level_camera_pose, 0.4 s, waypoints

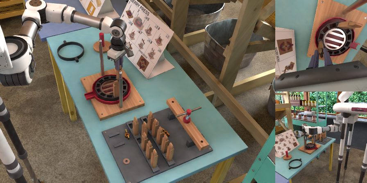R -63 1009 1119, 0 100 0, -58 0 -82, 16. Base. Camera 1135, 2 73 69, 100 -3 0
R484752530500600500442500418016 B500500500

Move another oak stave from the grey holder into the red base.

R485744528500600500441500419019
